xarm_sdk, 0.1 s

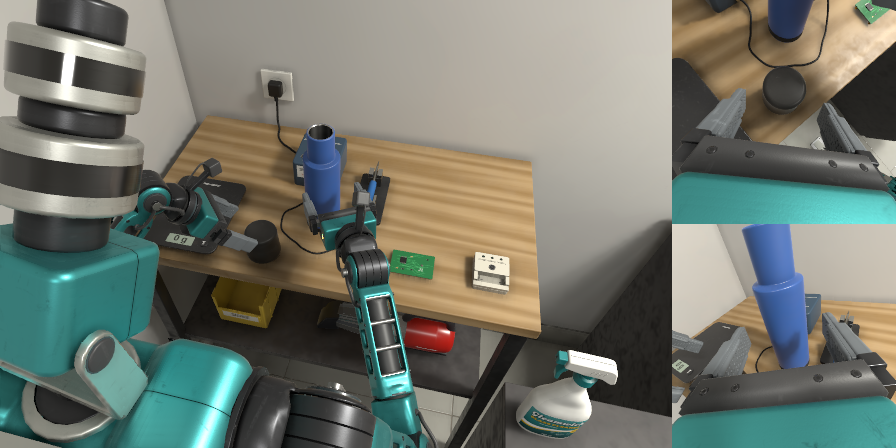R 556 -114 1003, 86 49 -14, 49 -87 0, 94. L 483 61 948, 43 -48 -77, -75 -67 0, 94. Camera -86 -272 1668, 65 15 -75, 23 -97 0
right.set_servo_cartesian([556.4, -114.3, 1003.1, 179.7, -81.9, 29.8])
right.set_gripper_position(850)
left.set_servo_cartesian([482.9, 60.9, 948.1, 179.8, -39.9, -48.1])
left.set_gripper_position(850)

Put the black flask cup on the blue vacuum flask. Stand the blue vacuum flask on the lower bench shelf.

right.set_servo_cartesian([590.2, -93.0, 998.5, 179.9, -81.8, 29.6])
left.set_servo_cartesian([499.0, 46.0, 924.4, 179.8, -40.0, -48.1])
